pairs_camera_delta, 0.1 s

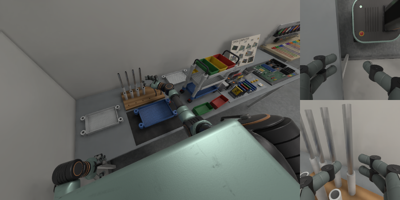R -42 -168 834, -78 -40 49, 61 -65 45, 29, tips 0 -24 145, 12 23 147, -12 23 147. L -272 382 576, 13 49 86, 28 82 -51, 46, tips 0 32 146, 12 -31 147, -12 -31 147. Base. Head -22 55. Camera 755, 0 -57 -82

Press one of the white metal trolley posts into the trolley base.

R: position x=-8 y=-4 z=+3 grip=+1 thumb thumb_x=+0 thumb_y=+0 thumb_z=+0 index index_x=+0 index_y=+0 index_z=+0 middle middle_x=+0 middle_y=+0 middle_z=+0 | L: position x=+0 y=+0 z=+0 grip=-1 thumb thumb_x=+0 thumb_y=+0 thumb_z=+0 index index_x=+0 index_y=-1 index_z=+0 middle middle_x=+0 middle_y=+0 middle_z=+0 | base forward=+0 left=+0 turn_left=+0.0 | head pan=+0.1 tilt=+0.0
